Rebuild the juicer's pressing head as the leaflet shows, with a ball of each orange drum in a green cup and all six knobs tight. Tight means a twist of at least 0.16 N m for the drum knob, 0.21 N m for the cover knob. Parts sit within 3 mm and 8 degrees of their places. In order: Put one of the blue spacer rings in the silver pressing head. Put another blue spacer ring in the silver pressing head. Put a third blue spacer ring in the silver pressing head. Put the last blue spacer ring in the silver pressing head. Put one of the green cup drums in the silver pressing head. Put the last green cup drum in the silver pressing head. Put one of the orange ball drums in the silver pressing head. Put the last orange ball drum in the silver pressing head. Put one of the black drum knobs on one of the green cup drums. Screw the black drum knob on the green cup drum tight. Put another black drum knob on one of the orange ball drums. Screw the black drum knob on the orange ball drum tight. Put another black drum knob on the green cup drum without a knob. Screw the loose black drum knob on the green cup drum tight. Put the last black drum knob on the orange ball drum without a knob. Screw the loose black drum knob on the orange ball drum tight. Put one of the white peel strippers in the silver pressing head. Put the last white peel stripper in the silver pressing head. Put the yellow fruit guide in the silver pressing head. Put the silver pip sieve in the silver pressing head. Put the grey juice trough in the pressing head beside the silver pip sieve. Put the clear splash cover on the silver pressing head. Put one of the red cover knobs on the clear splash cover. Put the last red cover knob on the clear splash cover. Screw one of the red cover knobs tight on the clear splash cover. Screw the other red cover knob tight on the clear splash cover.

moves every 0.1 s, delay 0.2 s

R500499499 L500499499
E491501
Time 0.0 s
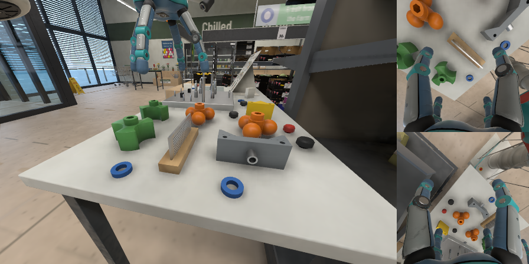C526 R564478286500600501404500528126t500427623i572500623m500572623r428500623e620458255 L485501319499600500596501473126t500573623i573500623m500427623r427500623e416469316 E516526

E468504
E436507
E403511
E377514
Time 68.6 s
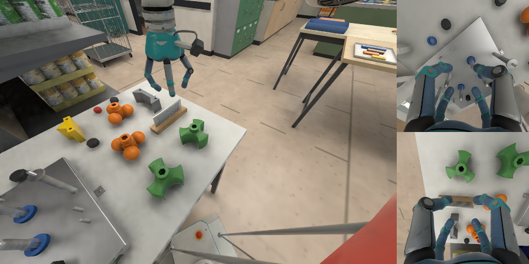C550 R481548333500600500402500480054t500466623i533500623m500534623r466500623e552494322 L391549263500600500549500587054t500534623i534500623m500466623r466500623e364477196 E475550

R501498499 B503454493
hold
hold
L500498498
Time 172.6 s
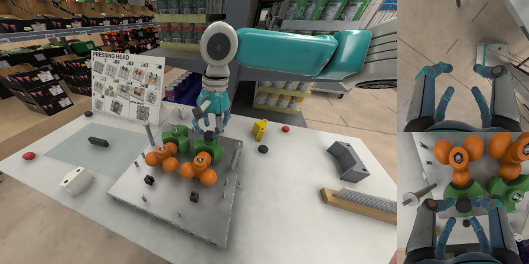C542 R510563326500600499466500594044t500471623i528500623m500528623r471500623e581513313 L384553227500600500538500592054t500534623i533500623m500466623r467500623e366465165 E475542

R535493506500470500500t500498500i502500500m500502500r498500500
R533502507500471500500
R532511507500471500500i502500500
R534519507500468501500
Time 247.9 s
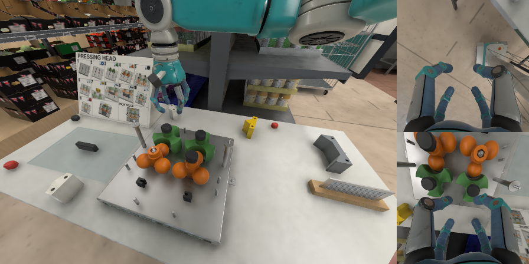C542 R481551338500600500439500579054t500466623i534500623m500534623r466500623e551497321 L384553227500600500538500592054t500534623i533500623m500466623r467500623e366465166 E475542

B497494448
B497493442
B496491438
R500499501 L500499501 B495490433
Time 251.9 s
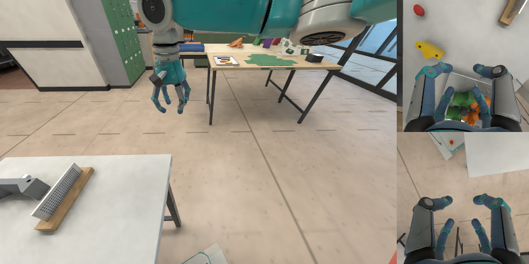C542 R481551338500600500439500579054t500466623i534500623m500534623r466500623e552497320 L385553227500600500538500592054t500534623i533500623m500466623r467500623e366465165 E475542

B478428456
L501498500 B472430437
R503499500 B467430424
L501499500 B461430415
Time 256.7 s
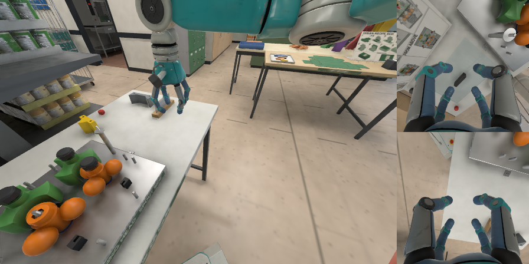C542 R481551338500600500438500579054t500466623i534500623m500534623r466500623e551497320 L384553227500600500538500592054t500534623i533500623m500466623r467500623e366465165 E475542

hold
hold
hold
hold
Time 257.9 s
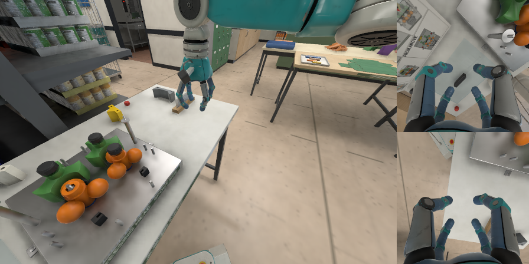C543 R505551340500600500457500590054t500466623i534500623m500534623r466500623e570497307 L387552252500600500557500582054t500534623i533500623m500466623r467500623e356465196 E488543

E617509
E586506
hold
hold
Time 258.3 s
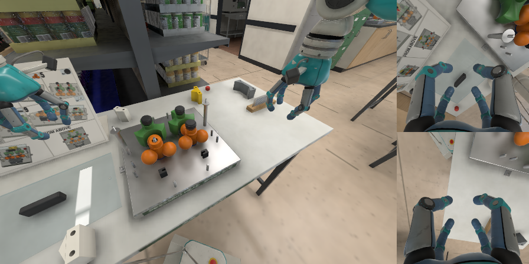C545 R564550320500600500512500599054t500466623i534500623m500534623r466500623e601496258 L417551310500600500592500538054t500534623i533500623m500466623r467500623e361464279 E520545

hold
hold
hold
hold
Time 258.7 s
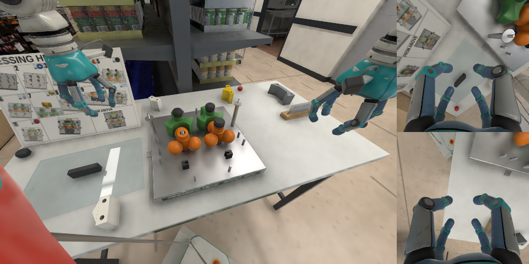C546 R579550308500600500528500596054t500466623i534500623m500534623r466500623e604496241 L432551323500600500598500522054t500534623i533500623m500466623r467500623e371463302 E530546

hold
R503496495500498500500 L495500498500496500500
R507493488500496500500 L488502497500490500500
R514493476500492500500 L477509494500480500500
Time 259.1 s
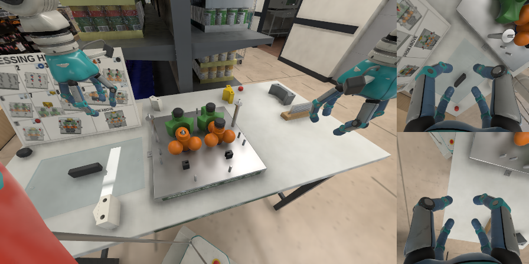C546 R579550308500600500528500596054t500466623i534500623m500534623r466500623e605496240 L432551323500600500598500522054t500534623i533500623m500466623r467500623e371463302 E530546

R521494465500488500500 L467516491500472500500t500502500i503500500m500497500r497500500
R527496456500485500500 L460523490500466500500
R531497451500483501500 L457526490500462500500t500502500
R532499448499483501500 L455526490500461500500
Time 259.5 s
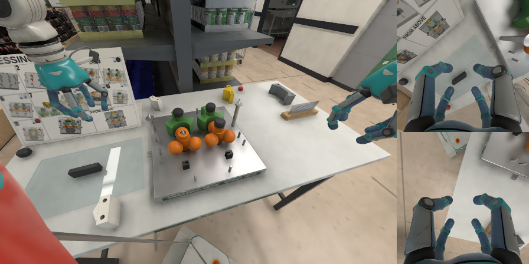C546 R585548299501600500517499599054t500466623i534500623m500534623r466500623e612495232 L423556320500600500588500547055t500534623i534500623m500466623r466500623e369459298 E530546

R531500448499483500500 L453524491500461500500t500503500i503500500m500497500r497500500
R530499448500482500500 L452522493500461499500
R530499449500483500500 L451520495500461500500
R528499453500485500500 L449517497500460500500
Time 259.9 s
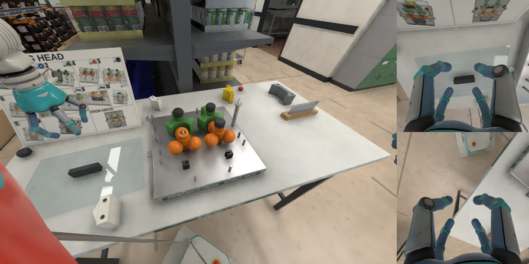C546 R598548278500600501492500600054t500466623i534500623m500534623r466500623e625493211 L404567316500600500549500587060t500537623i536500623m500463623r464500623e367455294 E530546

R524500460499486501500 L449514500500461500500t500503500i503500500m500497500r497500500
R517502473499490501500 L448511501500461500500
R509504485500494500500 L448510502500461500500t500504500i504500500m500496500r496500500
R504503494 L448509503500462500500t500503500i504500500m500496500r496500500
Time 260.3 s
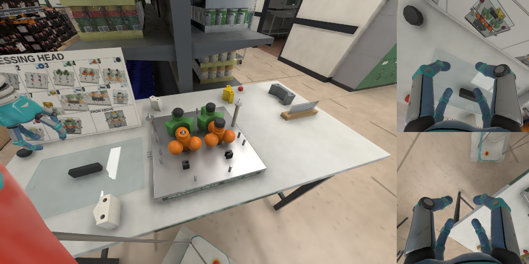C546 R610548258500600500469500595054t500466623i534500623m500534623r466500623e632487189 L383575315500600500492500600065t500539623i539500623m500461623r461500623e366455292 E530546

R501500498 L448508502500462500500
L451507500500464499500
L458507498500468499500t500501500
L471507498500476500500
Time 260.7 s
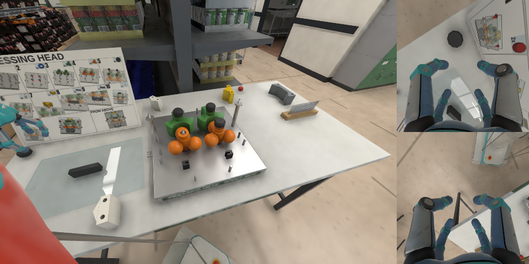C546 R613550254500600500464500593054t500466623i534500623m500534623r466500623e632485185 L360580316500600500439500579073t500543623i543500623m500457623r457500623e364458290 E530546

L485507499500485500500
L494504500500493500500
hold
hold
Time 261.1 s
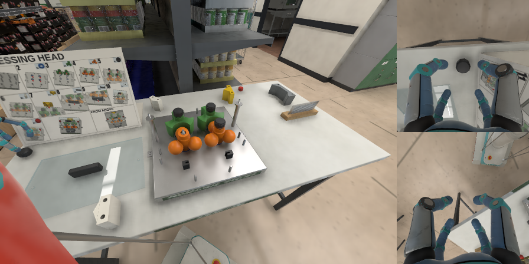C546 R613549254500600500464500593054t500466623i534500623m500534623r466500623e632485185 L347583315500600500415500552074t500544623i544500623m500456623r457500623e362464288 E530546

hold
L500501499t500497500i496500500m500504500r504500500
L499505499t500492500i489500499m500511499r511500499
L498510499t500495500i495500500m500505500r505500500
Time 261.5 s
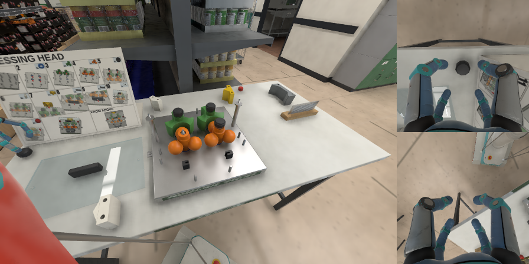C546 R613549254500600500464500593054t500466623i534500623m500534623r466500623e632485185 L347584315500600500414500551074t500544623i544500623m500456623r457500623e362465288 E530546

L498514500t500495500i495500500m500505500r505500500
L498517500t500499500
L498518499t500492499i488500498m500512498r512500498
L499515499t500497500i498500500m500502500r502500500
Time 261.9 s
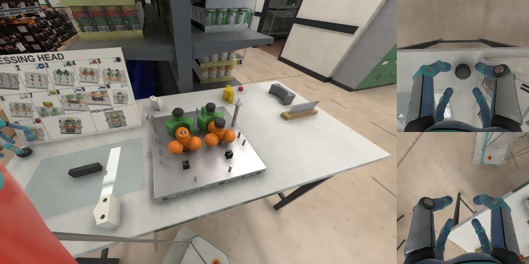C546 R613549254500600500464500593054t500466623i534500623m500534623r466500623e632485185 L346588315500600500414500551061t500538623i537500623m500463623r463500623e362470287 E530546

L500509499t500494499i492500499m500508499r508500499
L500503500t500501501i503500501m500497501r497500501
Li503500501r497500501
L500499500
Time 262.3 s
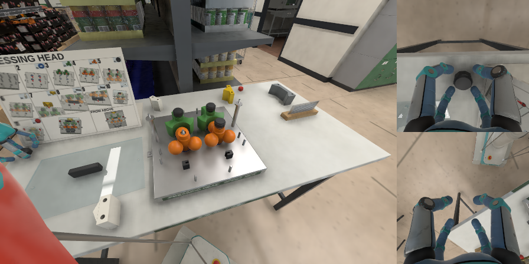C546 R613549254500600500464500593054t500466623i534500623m500534623r466500623e632485185 L346595315500600500414501551050t500532623i531500622m500469622r470500622e362477286 E530546

Lt500496500i496500500m500504500r504500500
Lt500487500i488500500m500512500r512500500
Li488500500
Lt500491500m500509500r509500500
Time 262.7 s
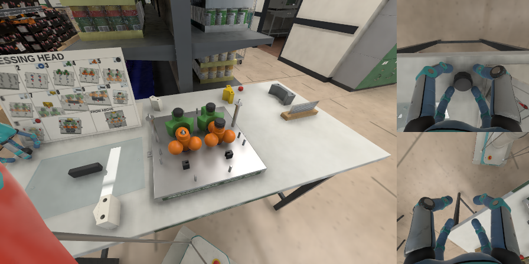C546 R613549254500600500464500593054t500466623i534500623m500534623r466500623e632485185 L346596315500600500414500551051t500532623i532500623m500468623r468500623e362477286 E530546

Lt500495497i493500497m500507497r507500497
Lt500490494i485500492m500516492r516500492
Lt500484491i476500487m500524487r524500487
Lm500524487r523500487
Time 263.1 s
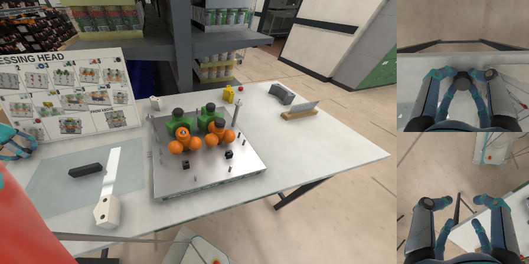C546 R613549254500600500464500593054t500466623i534500623m500534623r466500623e632485185 L346596315500600500414500551032t500522624i522500623m500477623r477500623e362477286 E530546

L500497500
L500493500m500523488r522500488
L500488500
L500486500
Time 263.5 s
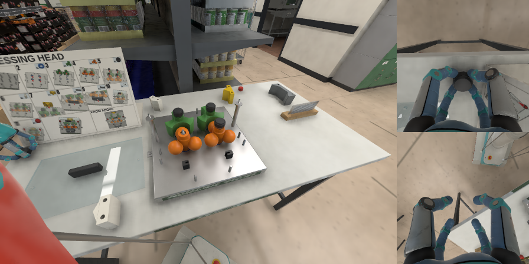C546 R613549254500600500464500593054t500466623i534500623m500534623r466500623e632485185 L346595315500600500414500551029t500521622i521500622m500479622r479500622e362477286 E530546

L500486499
hold
L500496499
L500498500
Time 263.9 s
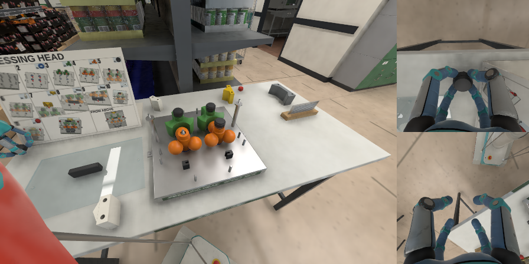C546 R613549254500600500464500593054t500466623i534500623m500534623r466500623e632485185 L346591315500600500414500551029t500521622i521500622m500479622r479500622e362472287 E530546

hold
L501498500
L506496499
L513495499501502500500
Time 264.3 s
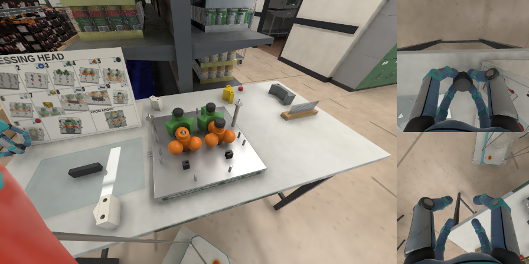C546 R613549254500600500464500593054t500466623i534500623m500534623r466500623e632485185 L346590315500600500414500551029t500521622i521500622m500479622r479500622e362471287 E530546

L527496498500504500500
L539498497500505500500
L543499497500506501500
L543500497500506500500
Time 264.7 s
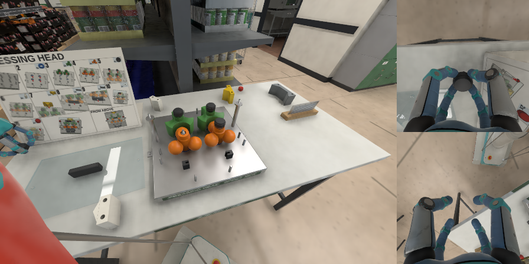C546 R613549254500600500464500593054t500466623i534500623m500534623r466500623e632485185 L352589314500600500415500553029t500521622i521500622m500479622r479500622e363468289 E530546

L543499497500505500500
L547495494500506500500
L552489494500507500500
L553480493500507500500
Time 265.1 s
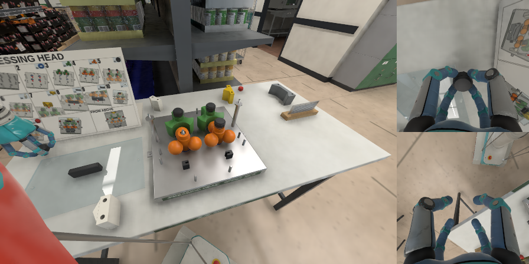C546 R613549254500600500464500593054t500466623i534500623m500534623r466500623e632485185 L371589313500600500420500560029t500520622i521500622m500479622r479500622e366466294 E530546

L551474492500507500500
L547469491500507500500
L542466491500507500500
L540467493500507500500
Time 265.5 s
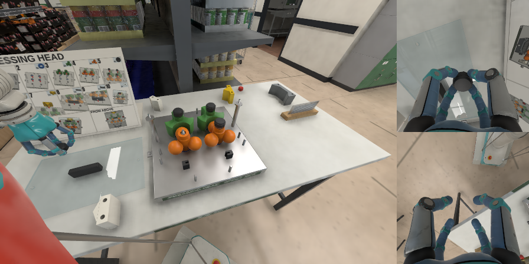C546 R613549254500600500464500593054t500466623i534500623m500534623r466500623e632485185 L393582311500600500427500568029t500520622i521500622m500479622r479500622e366463295 E530546

L540471495500507500500
L544473497500507500500
L549475499499507500500e508510515
L553478501499507500500
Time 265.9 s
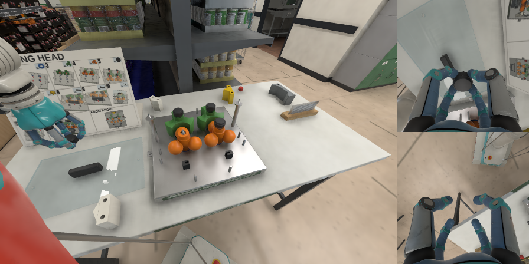C546 R613549254500600500464500593054t500466623i534500623m500534623r466500623e632485185 L411569308500600501435499576029t500520622i521500622m500479622r479500622e368459296 E530546

L556480504500508500500
L558483505500508499500
L558486507500507499500
L558489509500507500500
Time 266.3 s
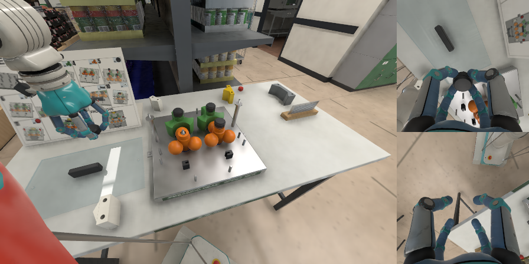C546 R613550254500600500464500593054t500466623i534500623m500534623r466500623e632485185 L433560309500600500443500582028t500520622i521500622m500479622r479500622e373467304 E530546

L559491510500508500500
L559493510500508500500e552527529
L556496509500507500500
L551501508500507500500
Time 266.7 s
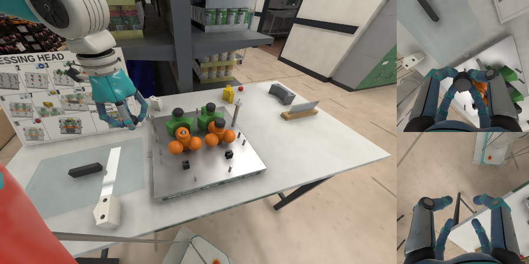C546 R613550254500600500464500593054t500466623i534500623m500534623r466500623e632485185 L459556313500600500453500588028t500520622i521500622m500479622r479500622e389484317 E530546

L544506507500506500500
L533511506500505499500
L523515504500504499500
L512516501
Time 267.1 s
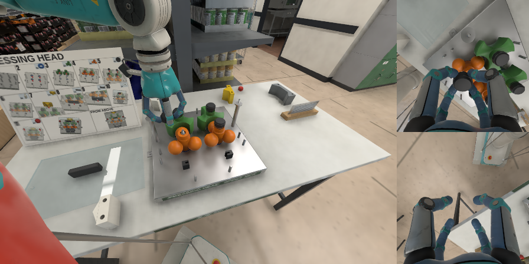C546 R613549254500600500464500593054t500466623i534500623m500534623r466500623e632485185 L481557317499600500462500593028t500520622i521500622m500479622r479500622e410492325 E530546

L505514500501501500500
L500508500501501500500
hold
L499498499
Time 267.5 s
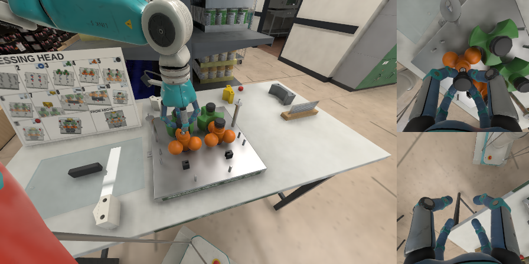C546 R613549254500600500464500593054t500466623i534500623m500534623r466500623e632485185 L487564318500600500466500594028t500520622i521500622m500479622r479500622e417497325 E530546

hold
hold
L500501500t500487494i480501490m500521489r520501490
L500504500i480501490r520501490
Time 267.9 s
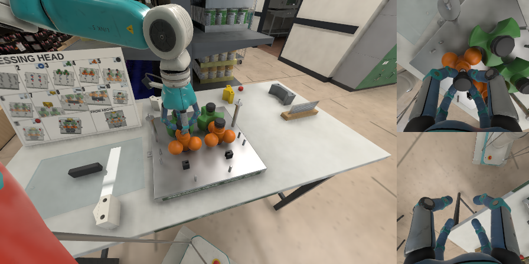C546 R613549254500600500464500593054t500466623i534500623m500534623r466500623e632485185 L487565318500600501467499594028t500520622i521500622m500479622r479500622e417498325 E530546

L500506499t500488494i481501490m500520489r519501490
L500506499t500488495i481501491m500520490r519501491
L500505499i482501491r518501491
L499504499
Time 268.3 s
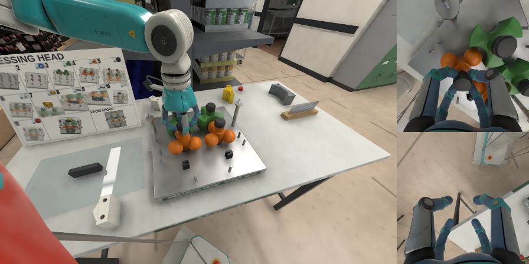C546 R613549254500600500464500593054t500466623i534500623m500534623r466500623e632485185 L487567318500600501467499594029t500521622i521500622m500479622r479500622e417499325 E530546

hold
L500499499
Li482501491m500519490r518501491
hold
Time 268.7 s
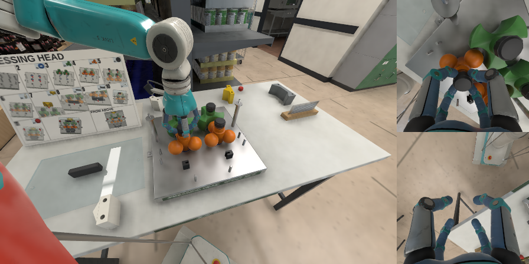C546 R613549254500600500464500593054t500466623i534500623m500534623r466500623e632485185 L487569318500600501467499594029t500521622i521500622m500479622r479500622e417500324 E530546

L500499499500501500500i482501492m500518491r517501492
L500499499500505500500t500489495i483501492r517501492
L500499499500512500500i483501492r517501492
L500499499500529500500i483501492m500517492r517501492
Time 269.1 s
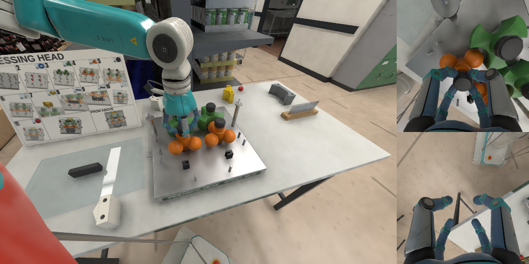C546 R613549254500600500464500593054t500466623i534500623m500534623r466500623e632485185 L487569318500600501467499594029t500521622i521500622m500479622r479500622e417500324 E530546

L500499499500547500500i483501492r516501492
L500499499500555500500i483502492r516502492e505484508
L500499499500556500500i483502492r516502492
L500499499500556500500i484502492r516502493
